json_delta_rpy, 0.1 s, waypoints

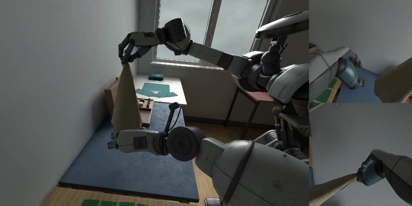R 799 95 1283, 65 -12 -75, 62 65 44, 0, tips 20 48 154, 31 61 154, 5 60 154. L 734 313 1048, 34 -74 -58, -91 -42 0, 42, tips 21 -27 153, 30 -89 154, 6 -89 154. Base. Camera 626 728 1401, 4 -90 -44, -99 -8 7

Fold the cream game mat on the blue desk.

{"right": {"position": {"x": -0.5, "y": -0.4, "z": -0.7}, "rotation": {"roll": -4.1, "pitch": -3.7, "yaw": 7.6}, "thumb": {"thumb_x": 3.1, "thumb_y": 18.7, "thumb_z": -6.4}, "index": {"index_x": -1.8, "index_y": -12.0, "index_z": -4.4}, "middle": {"middle_x": 0.6, "middle_y": -4.3, "middle_z": -2.1}}, "left": {"position": {"x": 0.6, "y": -0.8, "z": 0.2}, "rotation": {"roll": 0.2, "pitch": 0.0, "yaw": -0.6}, "grip": 0.36, "thumb": {"thumb_x": 0.1, "thumb_y": 0.3, "thumb_z": 0.0}, "index": {"index_x": 0.0, "index_y": -0.7, "index_z": 0.0}, "middle": {"middle_x": 0.0, "middle_y": -0.1, "middle_z": 0.0}}, "base": {"forward": 0.6, "left": -0.7, "turn_left": 0.0}}
